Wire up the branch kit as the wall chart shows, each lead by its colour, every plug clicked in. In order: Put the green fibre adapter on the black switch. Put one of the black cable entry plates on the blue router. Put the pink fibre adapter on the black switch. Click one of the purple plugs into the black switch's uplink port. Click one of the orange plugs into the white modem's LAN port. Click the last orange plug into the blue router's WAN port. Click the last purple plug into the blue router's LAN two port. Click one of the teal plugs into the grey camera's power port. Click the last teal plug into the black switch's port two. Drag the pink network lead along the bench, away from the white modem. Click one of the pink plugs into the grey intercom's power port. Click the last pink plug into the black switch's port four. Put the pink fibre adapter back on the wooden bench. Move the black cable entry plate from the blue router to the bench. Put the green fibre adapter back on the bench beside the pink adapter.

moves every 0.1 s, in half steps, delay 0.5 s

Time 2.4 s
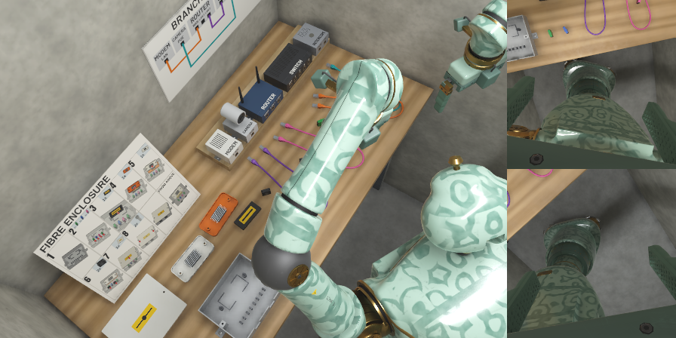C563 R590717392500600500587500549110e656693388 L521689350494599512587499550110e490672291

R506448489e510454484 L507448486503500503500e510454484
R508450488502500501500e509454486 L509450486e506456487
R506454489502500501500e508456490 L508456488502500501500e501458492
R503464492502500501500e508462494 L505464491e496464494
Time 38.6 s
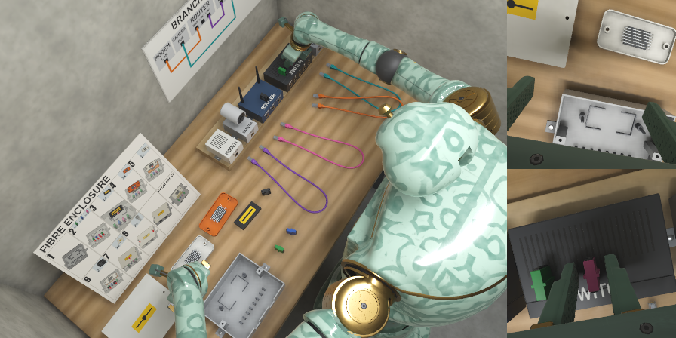C563 R494807499472594520558500581028e566751442 L424794305480597515559500581110e457714233

R472498399500506503500
R472502396503506503500
R473502398503506503500
R472502396500506503500
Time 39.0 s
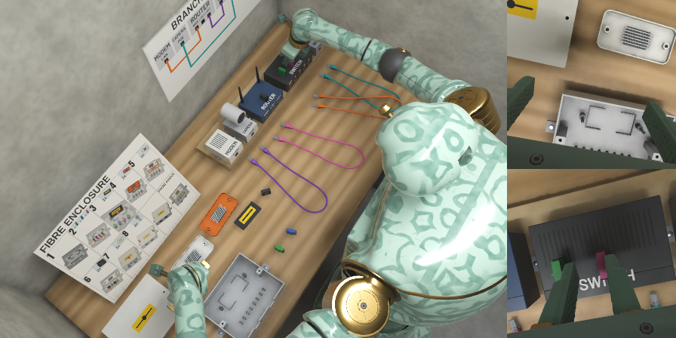C563 R492799495472594521559500581028e569752443 L424794305479597515559500581110e457714233

R472500399500506503500
R472500399501506504500
R473500398503506503500
R475500399501506501500
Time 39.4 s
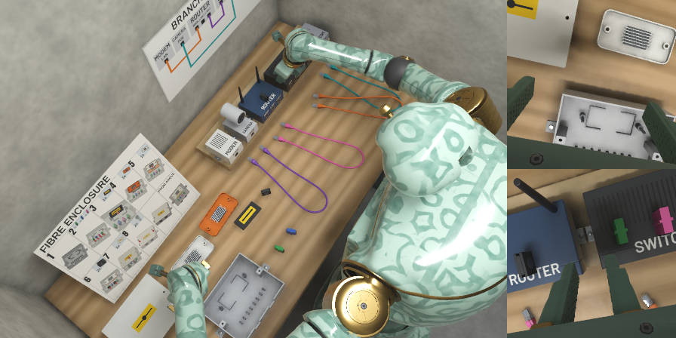C563 R487798474471593524562499578028e572758440 L424794305480597515559500581110e457714233

R473506401501506501503
R474520405501506501500
R479542419500506503500
R487568447
